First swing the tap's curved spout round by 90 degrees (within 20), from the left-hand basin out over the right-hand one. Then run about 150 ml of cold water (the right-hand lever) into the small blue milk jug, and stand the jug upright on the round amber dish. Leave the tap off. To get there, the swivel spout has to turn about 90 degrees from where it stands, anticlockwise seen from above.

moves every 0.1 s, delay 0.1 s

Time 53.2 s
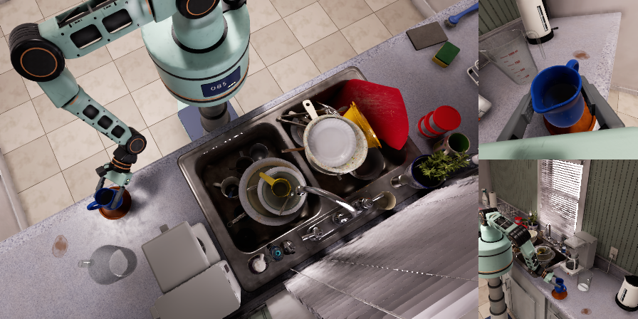C574 R378772287455538419413500549061e376664362

R500514501
hold
R501503501
hold
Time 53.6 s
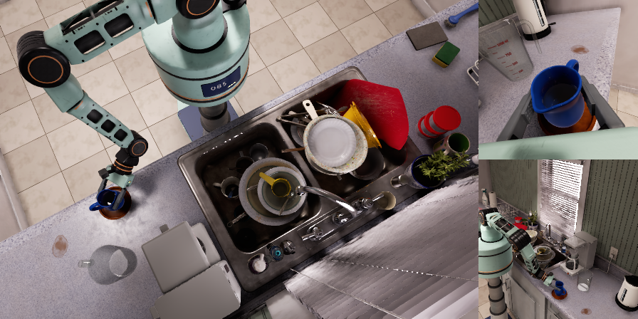C574 R377778287454538419413500549061e377669362

hold
hold
hold
hold
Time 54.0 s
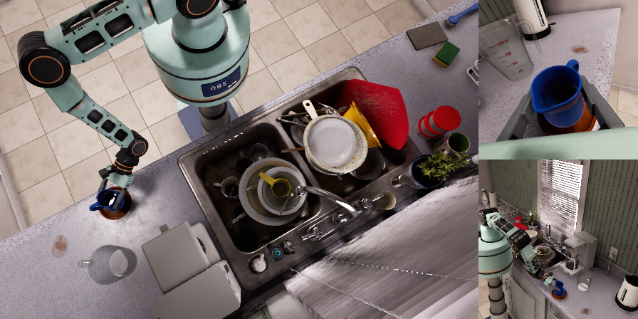C574 R377778287454537419413500549061e377669362

hold
hold
hold
R500501500500500500519
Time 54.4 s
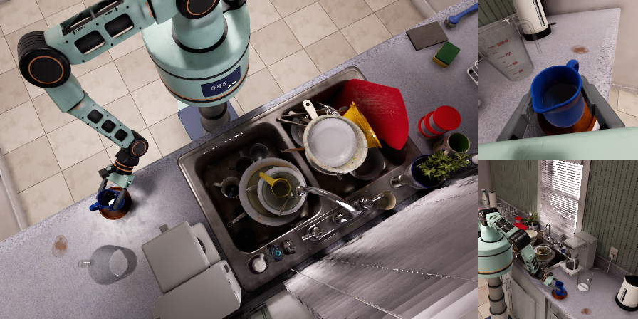C574 R377778287454537419413500549061e377669362

hold
hold
hold
hold
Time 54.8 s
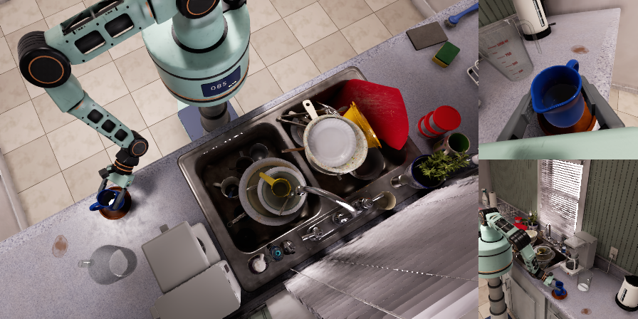C574 R377778287454537419413500549061e377670362

hold
hold
hold
hold
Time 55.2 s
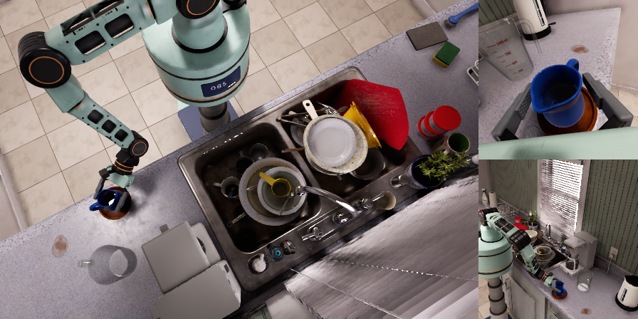C574 R377779287454537419413500549080e377670362

hold
R502494503
R503487506
R506475511
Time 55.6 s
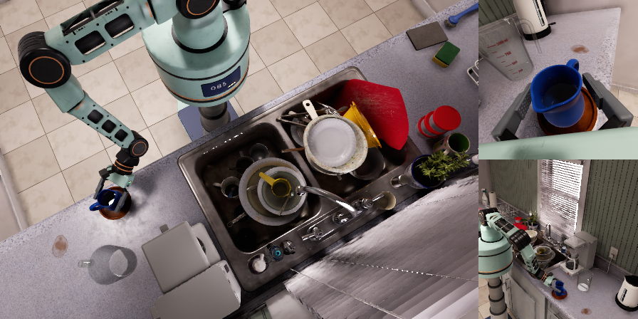C574 R377778287454537419413500549080e377670362

R510463516e497464506
R518452521501498500500
R528448522502496500493
R549460516505491499500
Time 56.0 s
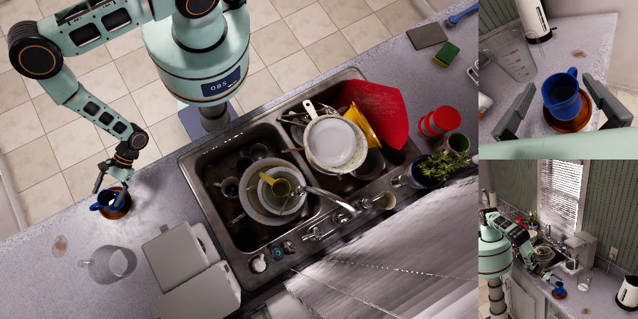C574 R380768292455538419413500549080e376660364

R571476507508485498488
R587489500511481498500
R594495497512479497494e528479465
R595497498512478497500
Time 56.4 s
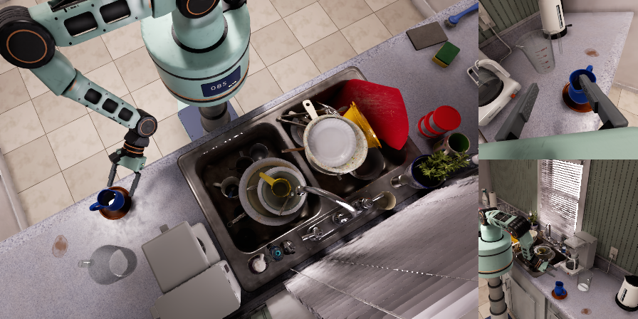C574 R400758295466544417407498537068e379648361

R595498499512477497494
R594499498512478498500
R594500495512478498492
R593502492512479499500e548486459
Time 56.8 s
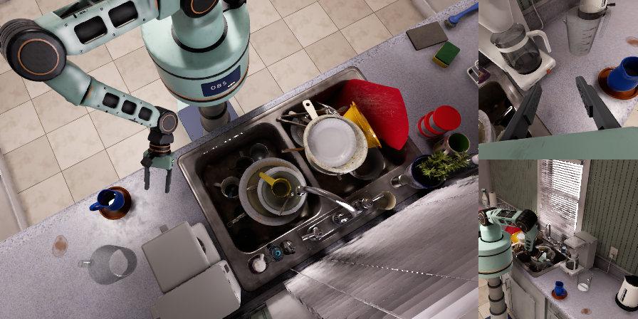C574 R431757295488556418401498512056e390642349

R593503491512478500492e554487459
R592504489511478500500e557488460
R593506486510479501491e561490461
R593508483509479501500e565493463
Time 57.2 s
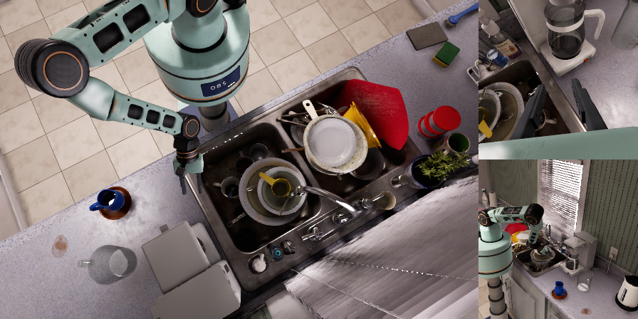C574 R460758292507567426401498488039e405638336

R591509481508479502490e569495466
R590509479508479503500e569496471
R589510478508479503491e571497475
R588510478508480503500
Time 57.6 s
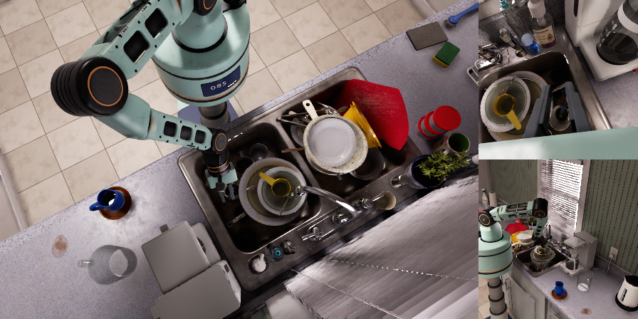C574 R490761285522574436406498465020e427637324

R587511479508480503496
R585513479507481503500
R581516479507482503495
R571524481505486502500
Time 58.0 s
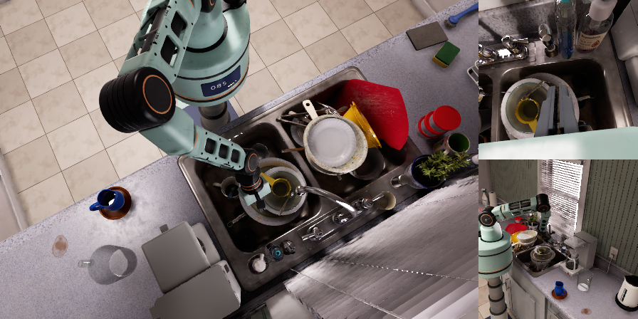C574 R519766278532580449416499445003e451636318

R559532483503490501500
R547540486
R537542485
R531536481
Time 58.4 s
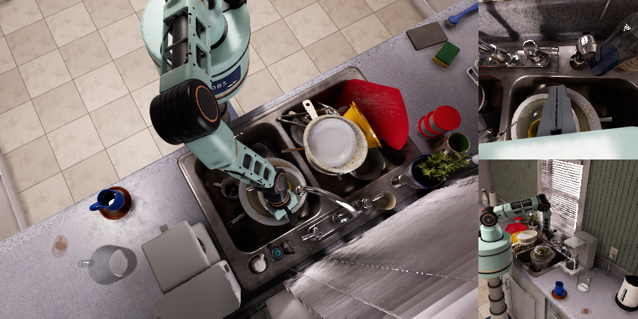C574 R540775272537583458425500434000e471645315

R526527477500500500500
R519515477
R514507478
R510502481
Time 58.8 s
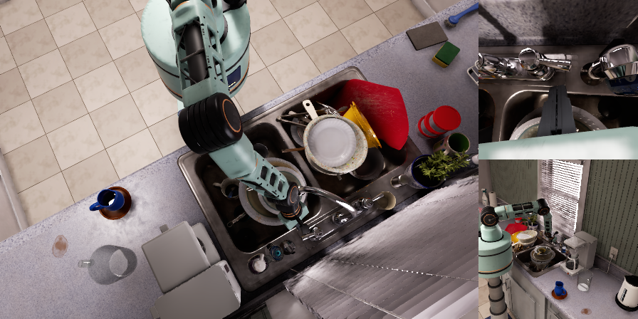C574 R549785265537583458425500434000e481656314

R509499483
R508499486
R509498485
hold
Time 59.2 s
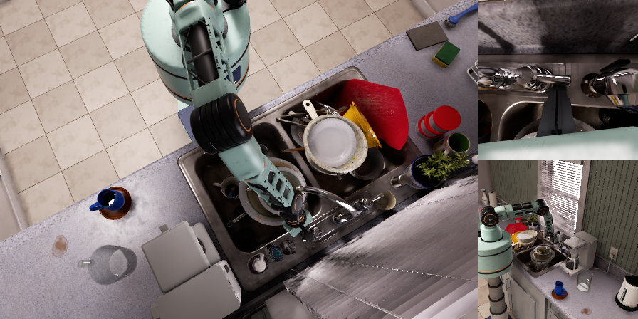C574 R552786260537583459425500434000e486657315

R506497490
hold
hold
hold
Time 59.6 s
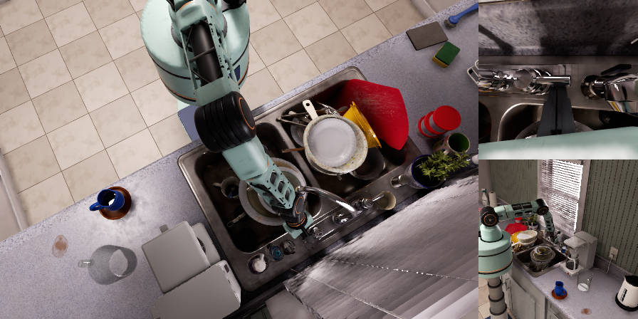C574 R552786260537584459425501434000e488658316

R503494495
R499491501498501499510
R491484512498500499506
R482474523498500498513e469474497
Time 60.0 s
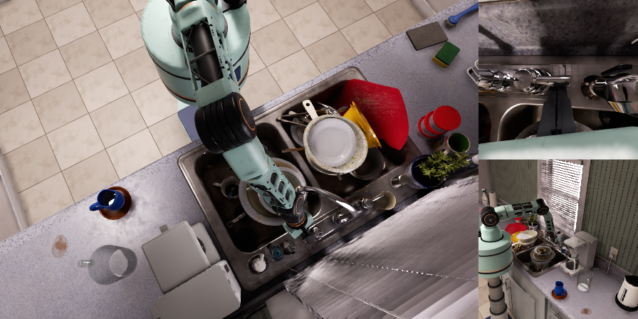C574 R552786260536584459425500434000e488657316

R469462527497500498500e452465497
R460455525496501497529e440462499
R456450524496501496500e434460503
R453450527495502496525e434462507
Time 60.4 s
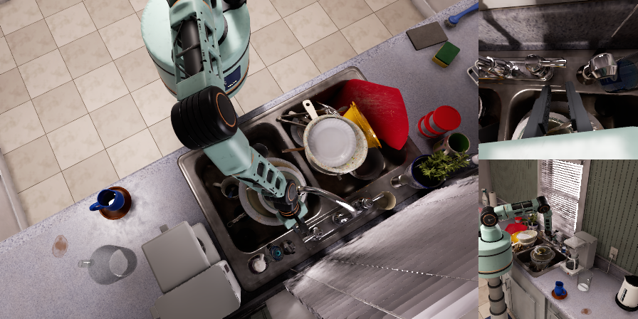C574 R545776267538582456425500434029e475648315

R452454532496504496500
R452460536496506496531
R456466538496507497500
R461472536496507497512
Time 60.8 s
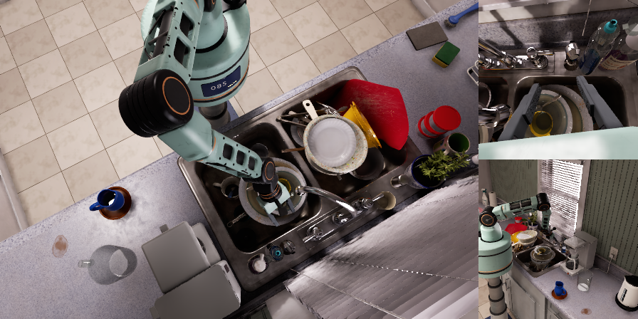C574 R530761276540578451422500437068e454636318

R470479529497506498500
R479486520
R488492511499503499500
hold
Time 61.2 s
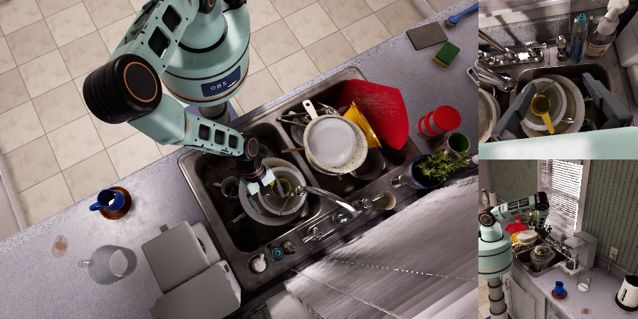C574 R519753286538575445418500443080e442631321

hold
hold
hold
hold
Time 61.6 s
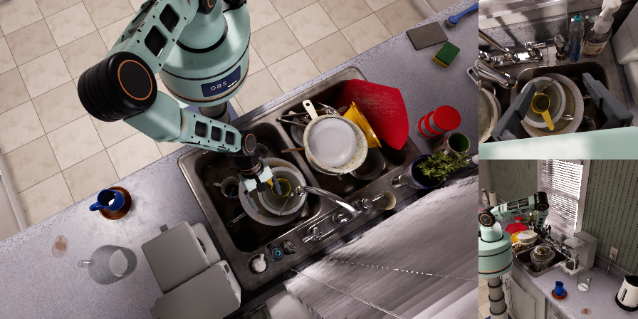C574 R517752287537574444417500444080e440630322

hold
hold
hold
hold
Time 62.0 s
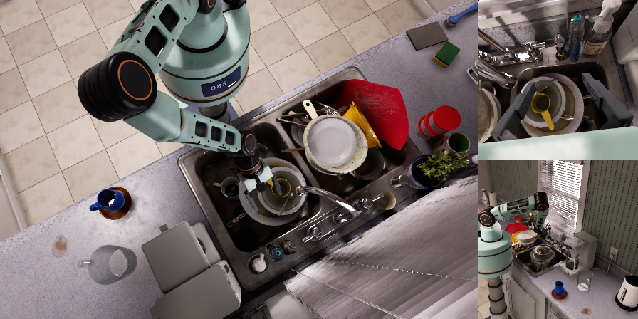C574 R517752287537574444417500444080e440630322

hold
hold
hold
hold
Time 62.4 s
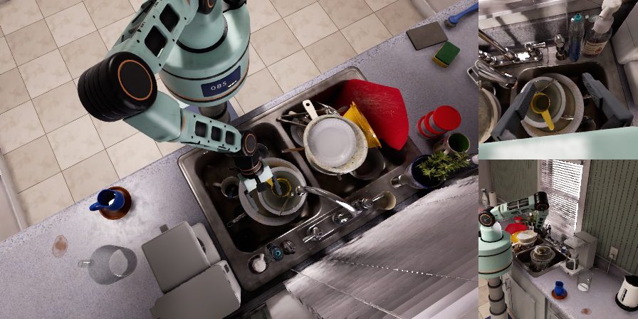C574 R517753287537574444417500444080e440630322

hold
hold
hold
hold
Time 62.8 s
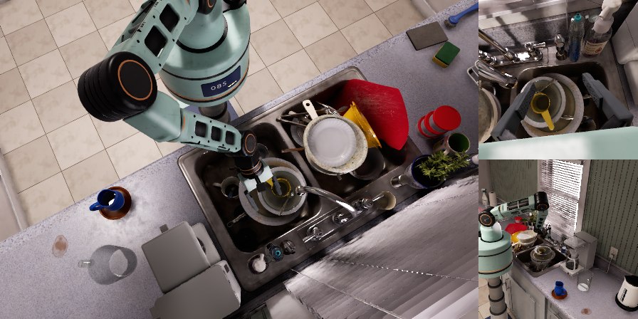C574 R517752287537574444417500444080e440630322

done
